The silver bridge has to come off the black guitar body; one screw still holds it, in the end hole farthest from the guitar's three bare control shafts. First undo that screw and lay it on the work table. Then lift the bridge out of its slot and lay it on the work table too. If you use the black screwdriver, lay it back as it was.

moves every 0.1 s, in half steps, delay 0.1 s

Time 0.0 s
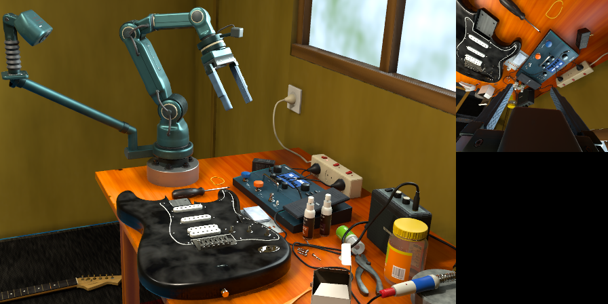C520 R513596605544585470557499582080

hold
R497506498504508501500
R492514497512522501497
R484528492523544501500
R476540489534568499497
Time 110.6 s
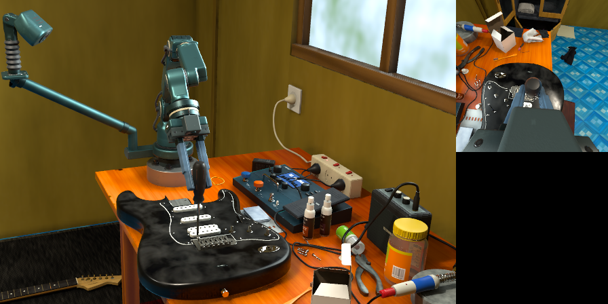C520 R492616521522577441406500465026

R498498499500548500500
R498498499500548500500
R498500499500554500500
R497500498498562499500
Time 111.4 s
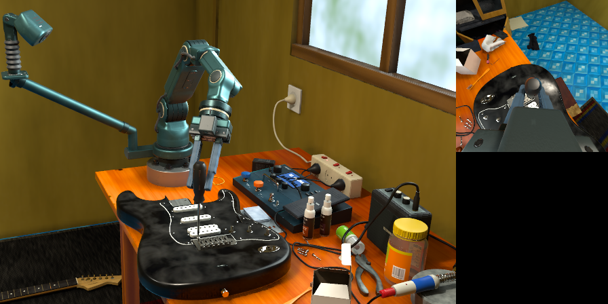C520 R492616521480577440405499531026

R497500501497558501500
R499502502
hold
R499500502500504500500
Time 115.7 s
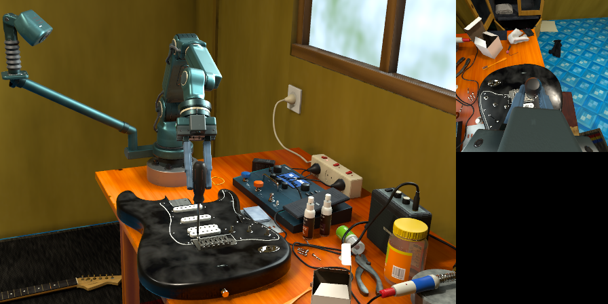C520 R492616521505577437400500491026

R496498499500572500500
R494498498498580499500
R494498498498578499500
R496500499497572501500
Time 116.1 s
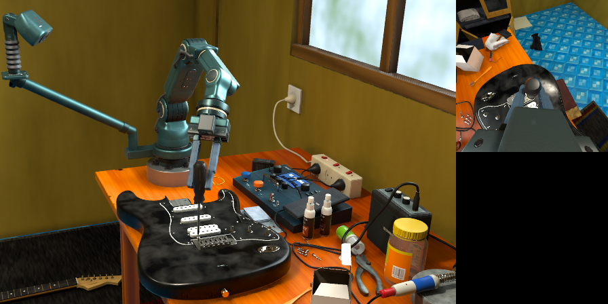C520 R492616521484578439403499525026

R497500501497558501500
R499502502
hold
R499500502
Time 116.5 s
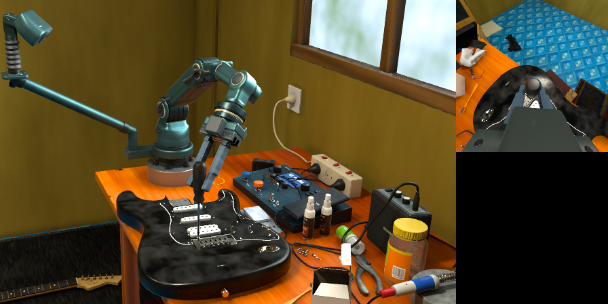C520 R491616521463577448419500558026

hold
hold
R500500500
R500500500500502500500
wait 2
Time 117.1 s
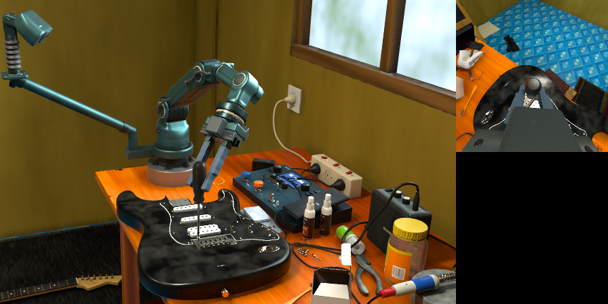C520 R491616521462577448419500559026

hold
hold
R500504500
R500510500
R500516500500496500500
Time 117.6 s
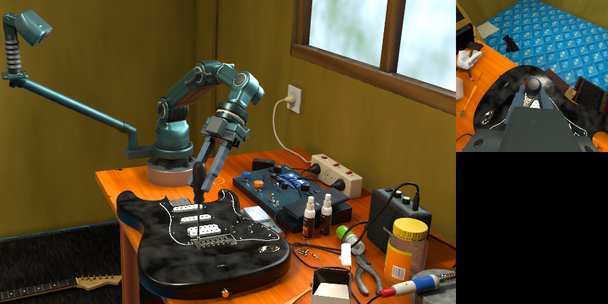C520 R491617521462577449419500559026

R501514498500478500500
R503510499500458500500
R503510499501438498500
R504510501501426498500
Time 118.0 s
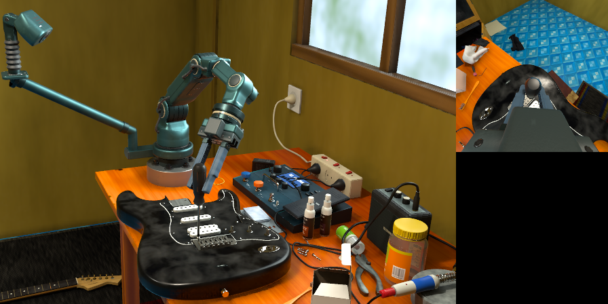C520 R491617521472577442410500544026

R504512501503424499500
R506512502502426501500
R505512503502432501500
R503512502503440499500
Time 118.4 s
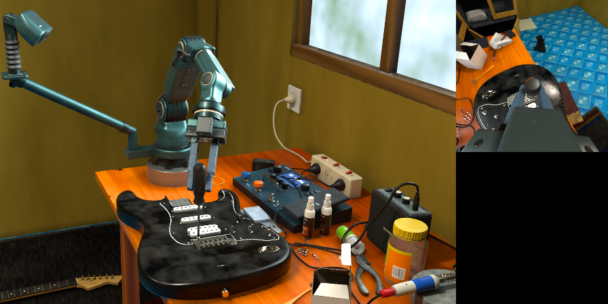C520 R492617521494577436400500508026

R501512503503448499500
R502512501502452501500
R503512502502454501500
R503512502503454502500
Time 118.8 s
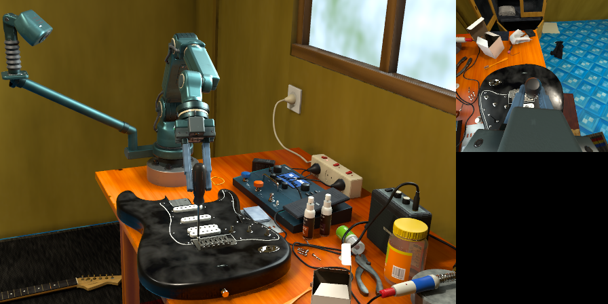C520 R492617521516576437403501476026

R503512502503450502500
R503512502502444501500
R504512505501434503500
R504512505501426503500
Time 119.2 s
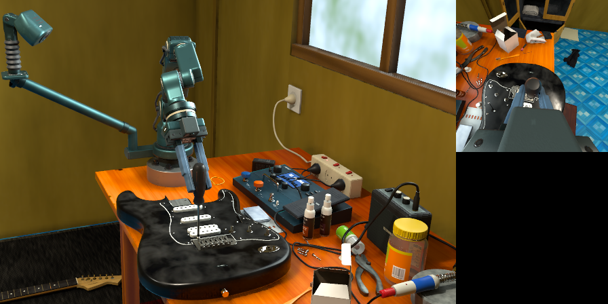C520 R493617521531576443412501453026

R504512505501424503500
R504510505501426503500
R502508504501454503500
R502502501501488503500
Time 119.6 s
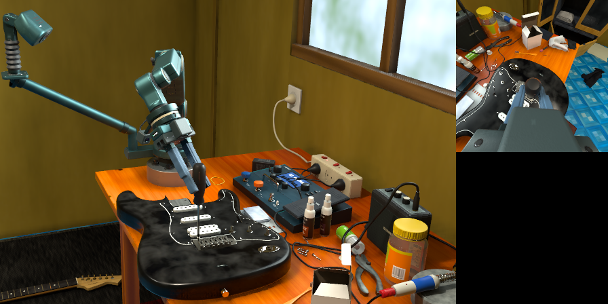C520 R493617521551577461439500421026

R501496498501530503500
R499492497502558501500
R498490496500572500500
R497492498500572500500
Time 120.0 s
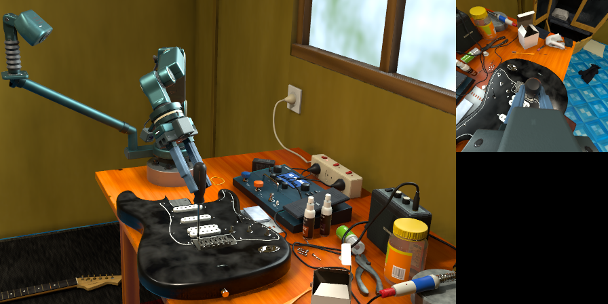C520 R493617521540577451422500438026

R497496498500566500500
R498498499500558500500
R498498499498552499500
R498498499498550499500
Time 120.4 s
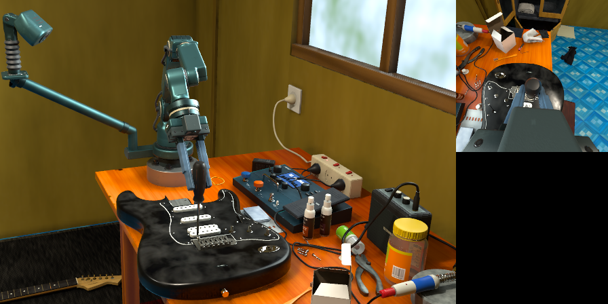C520 R492616521522578441406500465026

R499498497498548499500
R499498497498550499500
R498498499500554500500
R496500499500562500500
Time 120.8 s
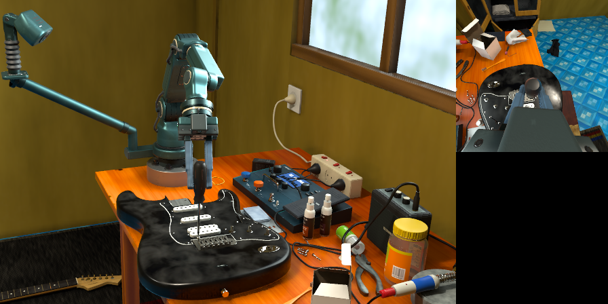C520 R492616521503577437400500495026

R496500499498572499500
R494498498498580499500
R494498498498578499500
R496498499498572499500
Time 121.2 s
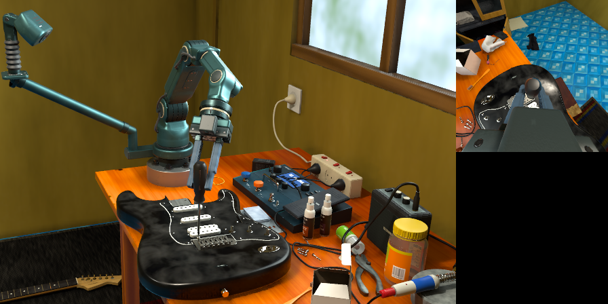C520 R492616520480577440405500531026

R496500502497556501500
R498502503500534500500
R499502502500516500500
hold
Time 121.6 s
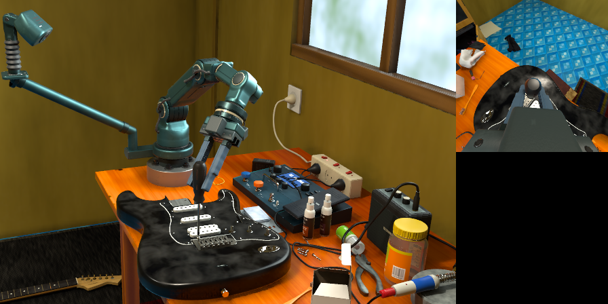C520 R491616521463577448419500558026

R500500500
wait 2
R500500500
R500502500
R500510500
R500516500500498500500
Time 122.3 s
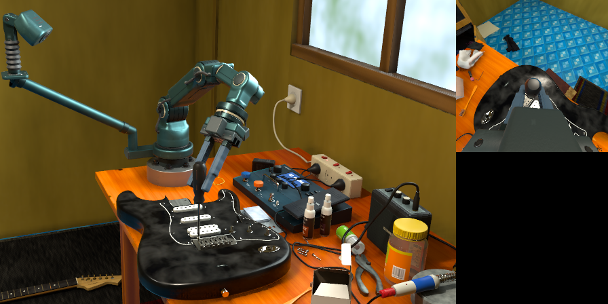C520 R491617521462577448419500559026

R501514498500480500500
R503510499500460500500
R503510499500438500500
R504510501500426500500
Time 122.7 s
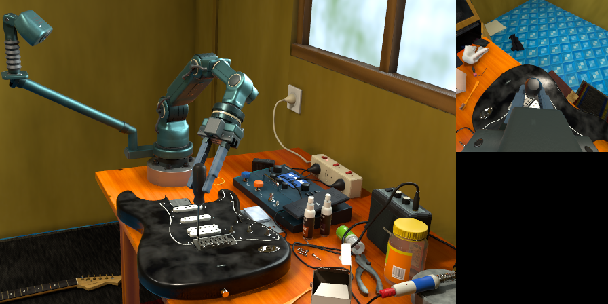C520 R491617521472577442410500544026

R504512501501422498500
R506512502503426499500
R505512503503434499500
R503512502502442501500
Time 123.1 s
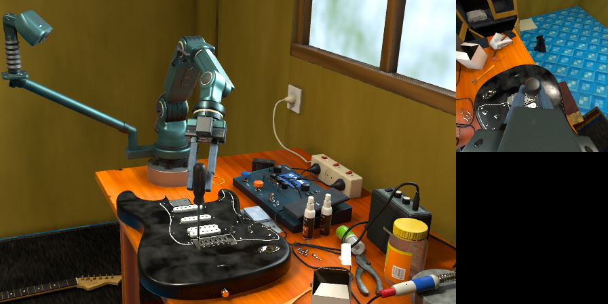C520 R492617521498577436400500504026

R503512502502448501500
R502512501502452501500
R502512501502452501500
R502512501502452501500
